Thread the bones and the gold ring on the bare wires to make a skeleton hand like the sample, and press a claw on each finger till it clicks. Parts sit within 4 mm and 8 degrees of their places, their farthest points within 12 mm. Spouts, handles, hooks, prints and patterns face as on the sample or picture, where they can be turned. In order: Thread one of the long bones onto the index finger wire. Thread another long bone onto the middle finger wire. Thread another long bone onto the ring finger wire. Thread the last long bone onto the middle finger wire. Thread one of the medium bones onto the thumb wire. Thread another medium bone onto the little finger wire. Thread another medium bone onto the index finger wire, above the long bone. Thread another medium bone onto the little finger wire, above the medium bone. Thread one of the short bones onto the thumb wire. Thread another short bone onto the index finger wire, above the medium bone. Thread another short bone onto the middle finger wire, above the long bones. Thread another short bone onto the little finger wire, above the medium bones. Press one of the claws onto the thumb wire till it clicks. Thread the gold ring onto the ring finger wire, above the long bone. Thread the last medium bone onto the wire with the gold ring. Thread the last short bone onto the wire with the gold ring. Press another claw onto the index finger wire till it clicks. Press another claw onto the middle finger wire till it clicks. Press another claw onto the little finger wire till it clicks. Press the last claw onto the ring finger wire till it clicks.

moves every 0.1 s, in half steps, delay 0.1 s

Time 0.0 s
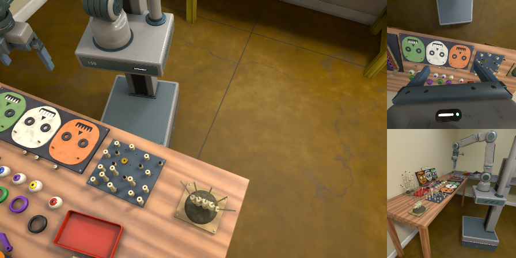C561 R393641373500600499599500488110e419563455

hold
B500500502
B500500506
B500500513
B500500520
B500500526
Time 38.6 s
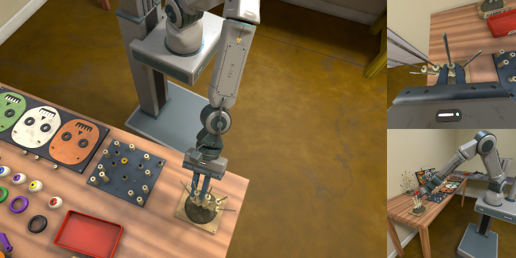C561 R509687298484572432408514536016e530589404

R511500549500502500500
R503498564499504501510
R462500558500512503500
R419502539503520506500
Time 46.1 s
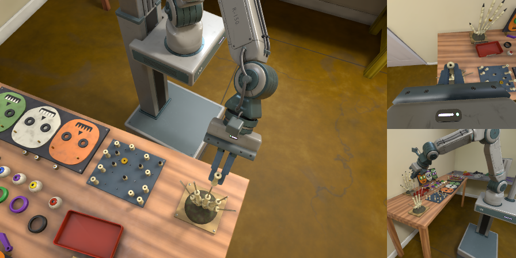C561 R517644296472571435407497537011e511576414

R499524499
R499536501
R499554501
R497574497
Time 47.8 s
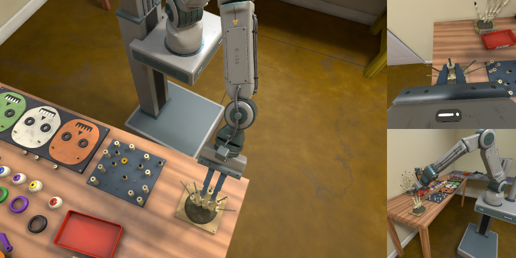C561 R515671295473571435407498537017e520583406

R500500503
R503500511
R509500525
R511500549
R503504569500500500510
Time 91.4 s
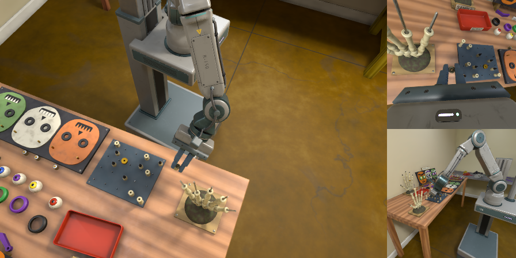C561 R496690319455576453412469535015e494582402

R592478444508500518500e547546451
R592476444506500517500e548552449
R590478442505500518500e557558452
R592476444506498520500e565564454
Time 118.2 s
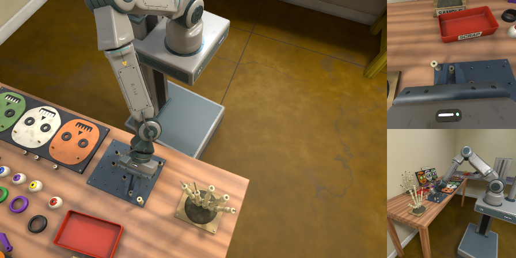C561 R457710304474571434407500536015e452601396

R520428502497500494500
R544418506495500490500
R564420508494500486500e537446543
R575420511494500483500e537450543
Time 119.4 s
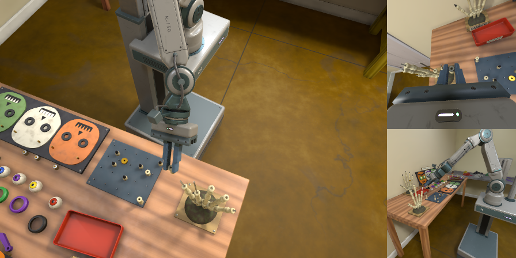C561 R492665310493567426411529535015e477573421

R518480501498500496500
R507492501
hold
hold
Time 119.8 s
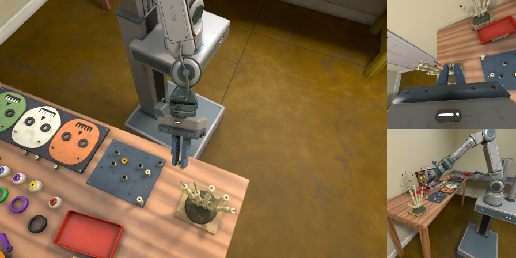C561 R497660311496567426412533535015e479571424

hold
hold
hold
R495500487
R491500475
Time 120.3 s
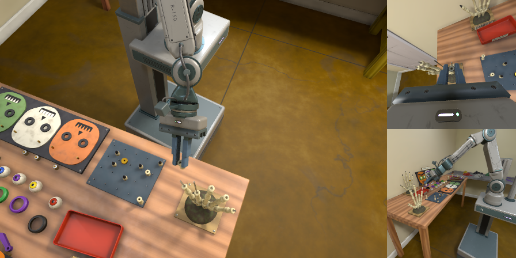C561 R497660311496567426412533534015e479571424

R486506465
R488510464499502499500
R495516473
R504520484
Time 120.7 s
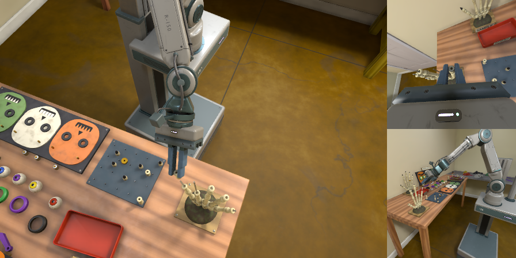C561 R494661304495566425412533535015e476574419

R508522494
R508524497
R510534498
R513540495
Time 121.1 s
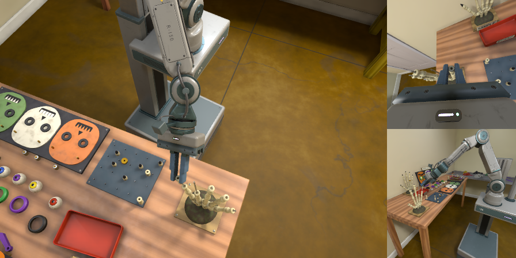C561 R496666303495566425412533535015e475576414

R511534494
R508522497
R503510500
hold
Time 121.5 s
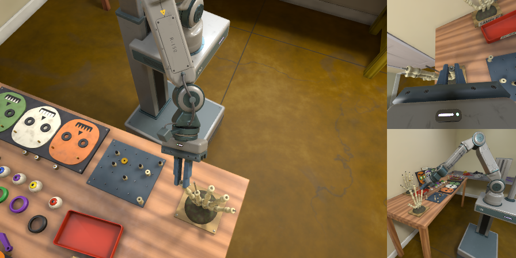C561 R498673302495566425412533535015e473580409

R500502500
hold
R500502500500500500510
R500502500500500500506
hold
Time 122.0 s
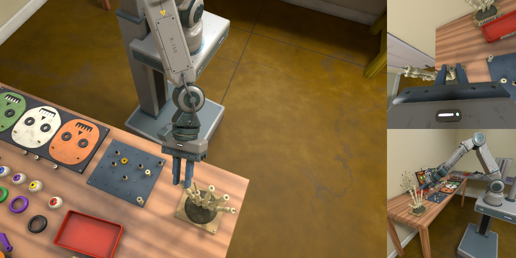C561 R498673302495566425412533535024e473580409

hold
R501498501
R505498510
R509500525
R511502552501498501500e496484527
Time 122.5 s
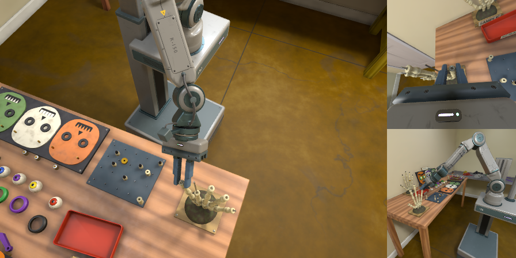C561 R498673302495566425412533535021e473580409

R506506569503498503504
R474518571502496507500
R439530564503494511500
R417536556505492513500
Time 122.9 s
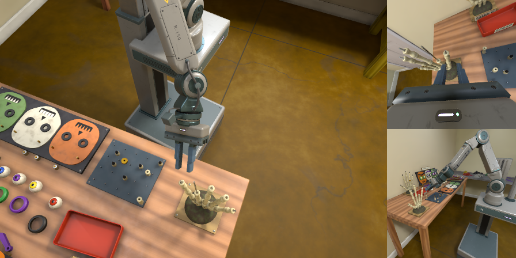C561 R498675315495567426411531534025e472576416

R412538552505492513500
R414538550505492513500
R414538550505494513500
R412536552506494514500e441514530
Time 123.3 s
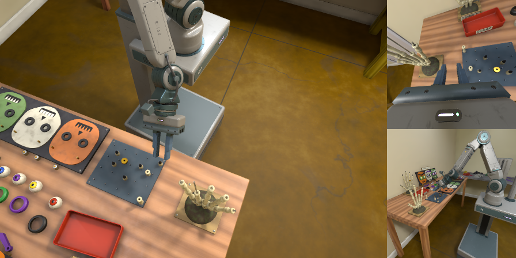C561 R480683326493568427407521529025e463576422

R412538552506492514500e423524535
R411538550503492514500e411534542
R412536549503492514500e407542549
R415536549505492513500e409546555
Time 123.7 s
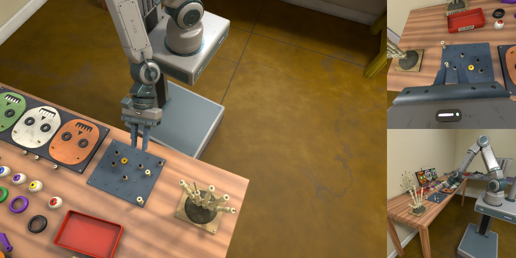C561 R461690336489570429404510525025e447581429

R418536543505494513500e419546553
R437542529502496510500e430552533
R458544512502496507500e445550511
R477536501
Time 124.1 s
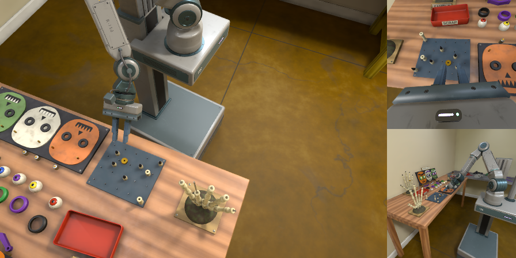C561 R446697344487571430402502521025e430591439

R491524495
R498512496
hold
R500500500
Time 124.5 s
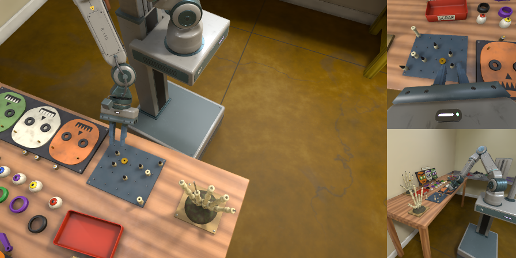C561 R442704344486571431402500519025e425597438

hold
hold
hold
R500510494
R498520487
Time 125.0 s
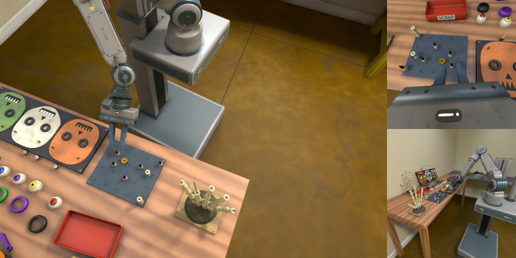C561 R442704344486571431402500519025e425597438

R495532482
R495536479
R498530482
R498518487
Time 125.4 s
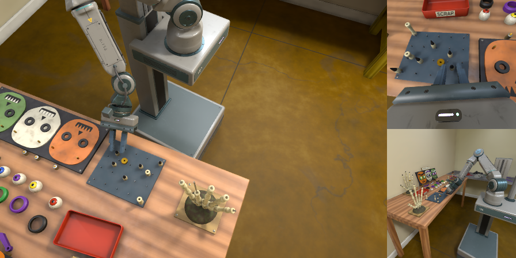C561 R441711340486571431402500519025e421603433

R498510496
hold
R500500500
R500498500500502500475
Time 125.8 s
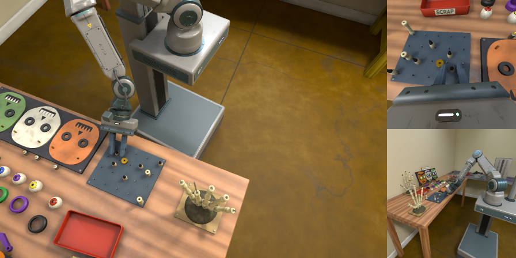C561 R440713339486571431402500519025e420606431

hold
hold
hold
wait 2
R500488500
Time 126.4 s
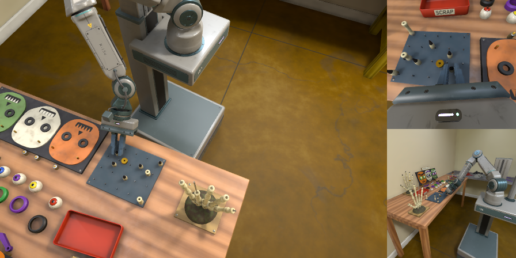C561 R440713339486571431402500520013e420605431

R504472498
R517452494500500503500
R534440485502500507500
R561450470503502511500
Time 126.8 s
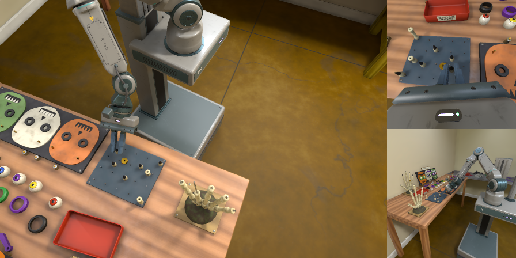C561 R443706339485570431402499520013e424600432

R585468460506504514500
R595478455506506517500e587472417
R595478455505506518500
R594480456505504518500
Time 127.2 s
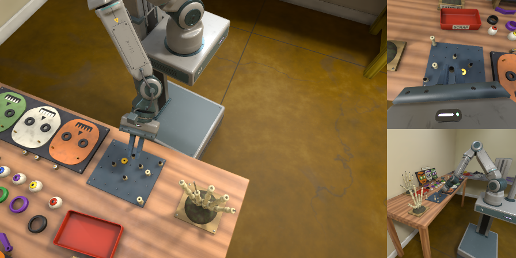C561 R460698331475571434403488523013e442590419

R594480456506504517500e582494431
R594480456506504517500e576504437
R595478458506504517500e572512439
R596480456505504518500e572518439
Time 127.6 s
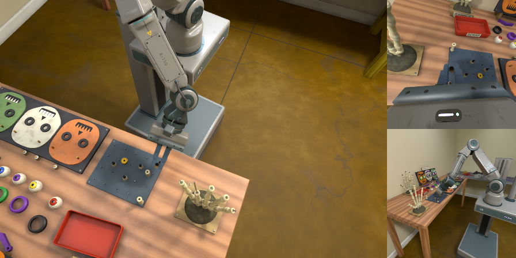C561 R480694322465569437406475525013e459589405

R595480455505504518500e572524442
R595480455506504517500e572530444
R594478456506506517500e574532446
R594478456503504517500e576536448
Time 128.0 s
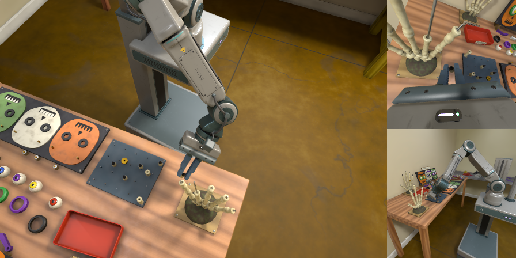C561 R500690313454567441411462527013e474594392

R594480456503504517500e579542451
R595478455505504518500e584546455
R596478456505504518500e590550461
R594480456503504517500e592554466
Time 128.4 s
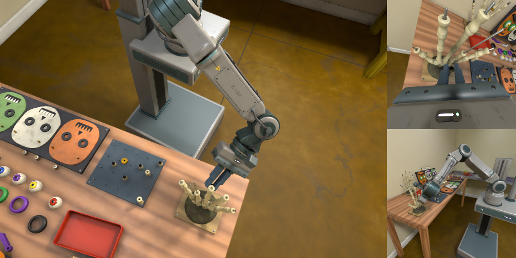C561 R520685304444562445418450528013e491602382

R588480459503504517500e590556472
R577480465503502514500
R562484473503502511500
R541490481502502507500
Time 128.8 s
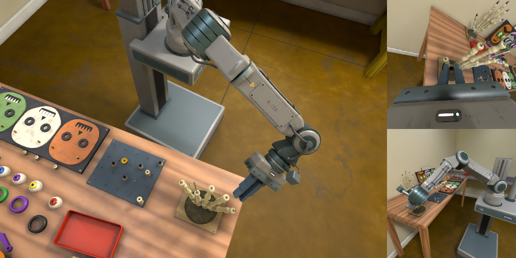C561 R536681297436558448424442529013e510613376

R525494488
R511496494500500503500
R503496497
hold
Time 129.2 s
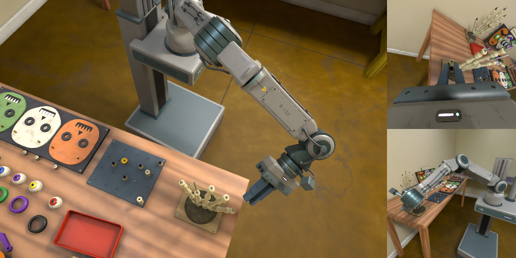C561 R543680294434555450427438529013e517618376

hold
R500500500
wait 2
R495500490
R490500479
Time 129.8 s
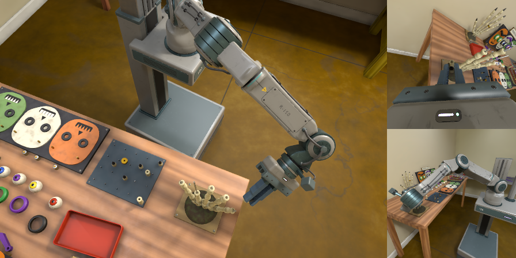C561 R543680294434555450427438529013e517618376

R482502467499500499500
R478504462e495522487
R478510474e491518489
R481516491e487508493
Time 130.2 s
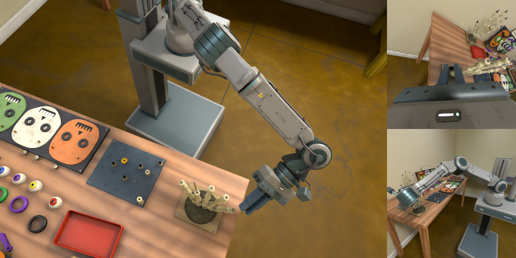C561 R539680287434556450426439529013e517621374

R484516502
R487516505
R490516505
R489516506
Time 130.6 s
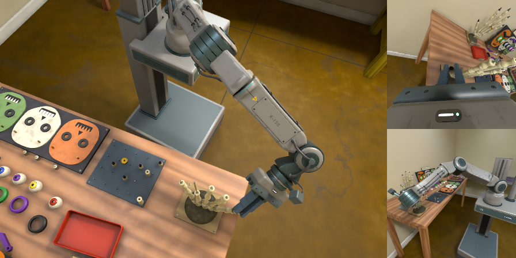C561 R536684287434555449426439529013e515622373

R489514503
R489512503
R489514503
R490514505
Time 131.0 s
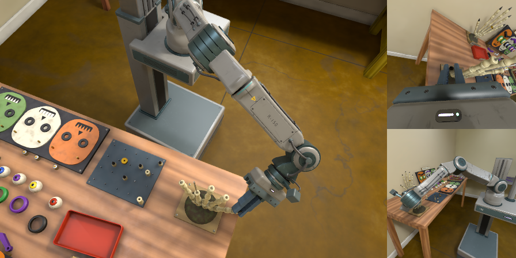C561 R536685287435555448426439529013e514621373

R489514503
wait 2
R486516503
R485518505503504500500
R482520505
R482522505
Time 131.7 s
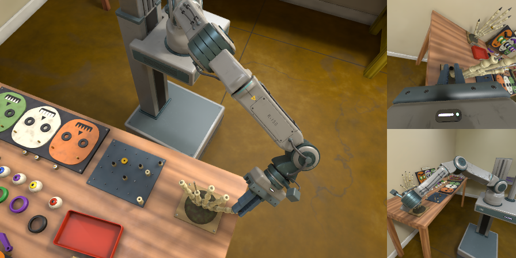C561 R536685287435554447426440529013e513621373

hold
R482524505
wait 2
R480526506
R478530506
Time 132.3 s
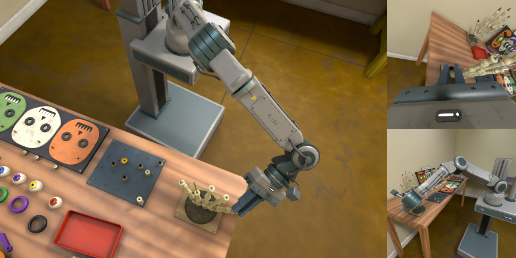C561 R536685287435554447426440530013e513621374

R476532508
R476534508
hold
hold
hold
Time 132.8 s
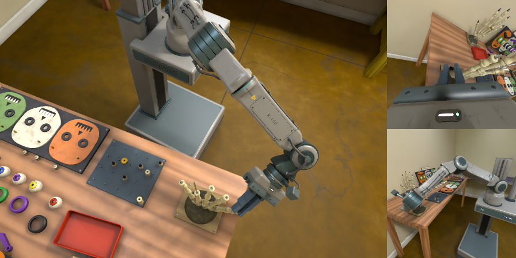C561 R535685287435553446426440530013e513621374

R485520505
R493508502510506498510
R494506500507504498506
R499500499
hold
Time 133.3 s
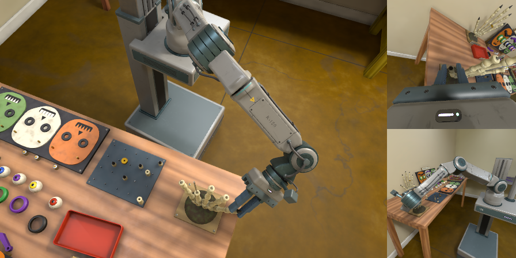C561 R534686287434555449426439530020e513622373

R507496504
R510498512e500500500
R512500525e496492502
R508502552499502499500e489474509
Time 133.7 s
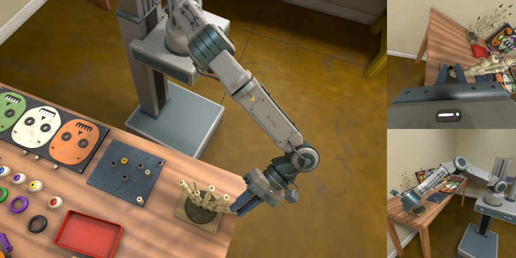C561 R535686288434555449426439530019e514621373

R499502571498506496513e482462513
R464508570495516490500e459460514
R425514556492526482500e437460512
R399518545491530478500e424462513
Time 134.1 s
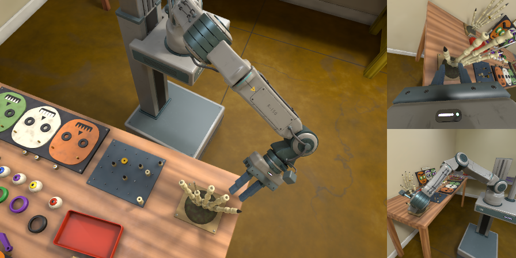C561 R534686301434557451426442534032e509615376

R395516544491532478500e421464516
R399516545491532478500e424468519
R401516544490530479500e424468522
R402516542491530480500e426470526
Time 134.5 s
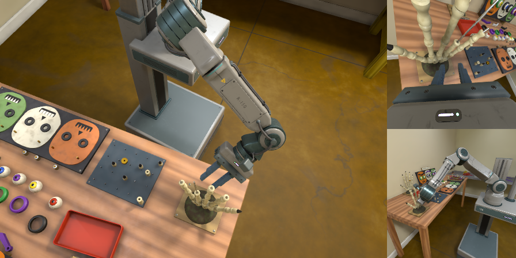C561 R513690310434564462427457554032e493607379

R402516542492530479500e427472530
R402516542491530478500e427474536
R402516542490530479500e427474539
R403516541490530479500e432476540
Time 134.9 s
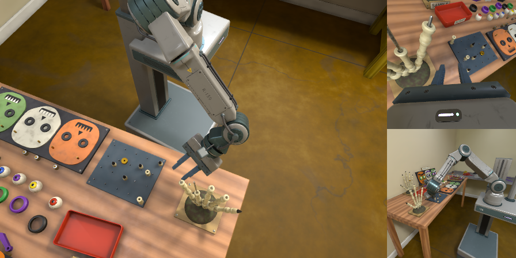C561 R492693318437572471435472571032e477601385

R403516541492530479500e433478544
R402518542492530479500e435480548
R405516542490528479500e436482550
R406516541490528479500e439484550
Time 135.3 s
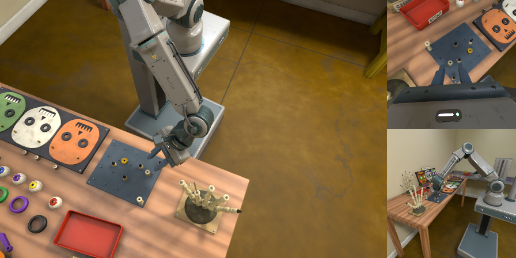C561 R472697327444580479449487585032e463596394

R412516538491526480500e445490547
R429526529494522486500e456502529
R448536517495514490500
R472534506498506496500
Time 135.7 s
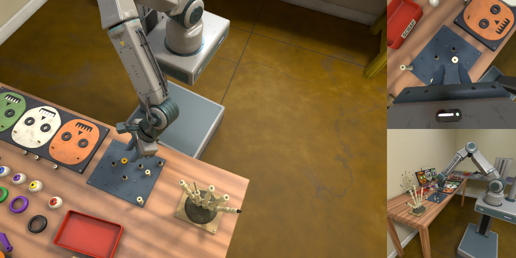C561 R453701334451586483465499594032e452594403

R487524502
R499512499500500500500
R499504499
hold
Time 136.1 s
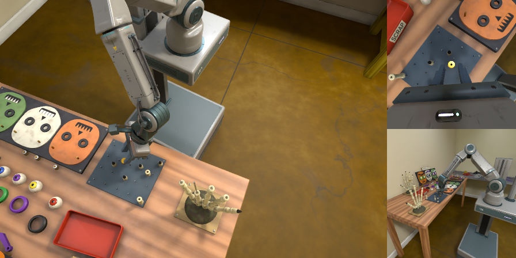C561 R450706335453587484468500595032e449596403

hold
R497508497
R491516497
R486526495
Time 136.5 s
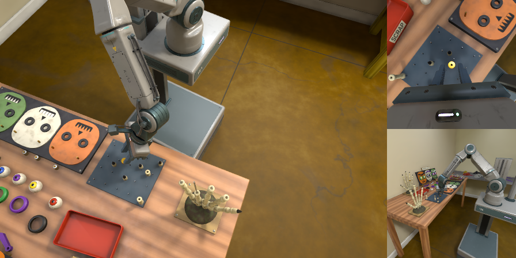C561 R449707335453587484468500595032e449597402

R483528495499502501500
R486526495
R490518496
Re490510499
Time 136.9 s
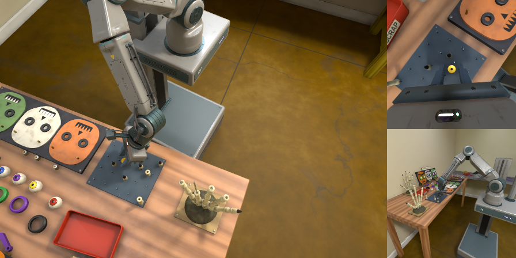C561 R446712333452586484469500595032e447601400

hold
hold
R500500500500500500468
hold
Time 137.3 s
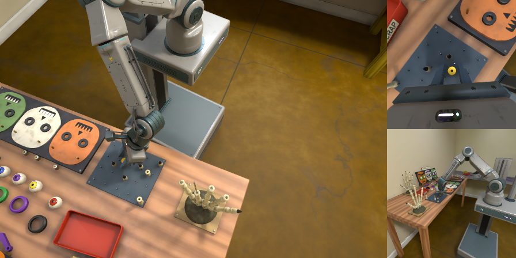C561 R445713333452586484469500595032e446602400

hold
hold
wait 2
R500488500
R503472500500498500500
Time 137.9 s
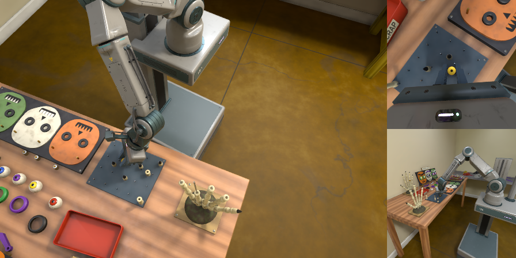C561 R445713333452586484469500595020e446602400

R511446494499494499500
R524426487499490499500
R547422476497482497500e521460528
R568426466497472497500e520468522
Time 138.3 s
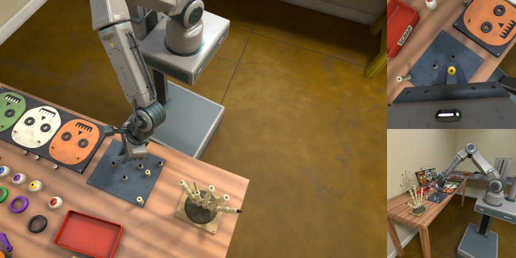C561 R449701331454587481463501593020e449595404

R577430460496468496500e522472518
R579430457496466496500e522474515
R581432458496466496500e519480512
R581432458496466496500e517484511
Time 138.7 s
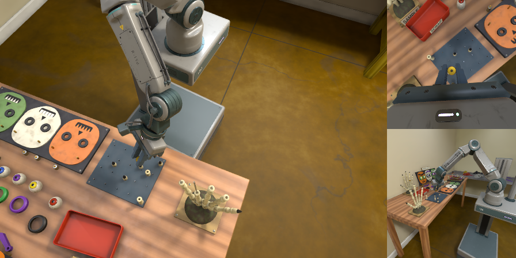C561 R465686323462587468443505582020e453589408

R581430458496466496500e514486508
R582430460496466496500e513490504
R581432461496466496500e510494498
R581432461496466496500e510498495
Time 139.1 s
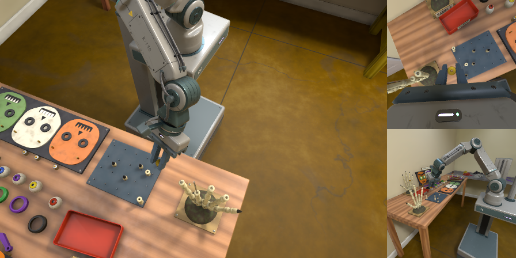C561 R483672315474587458425509565020e457586409

R580432460496466496500e508502491
R577436463496468496500e507506487
R567444467496474496500e505508486
R554454475497478497500
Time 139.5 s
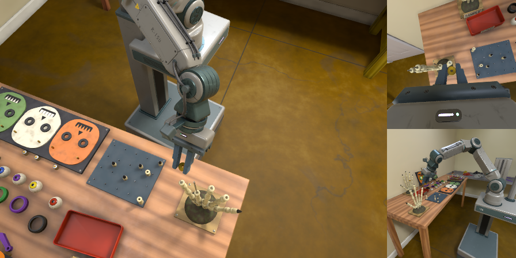C561 R499658307487586451412512545020e459587408

R536470482497484497500
R521482490499492499500
R510492495499496499500
R504496498
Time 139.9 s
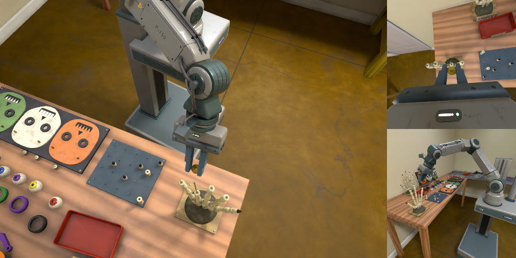C561 R506652304493586449408514537020e460588405

hold
hold
hold
R495500487
R489502476499500501500
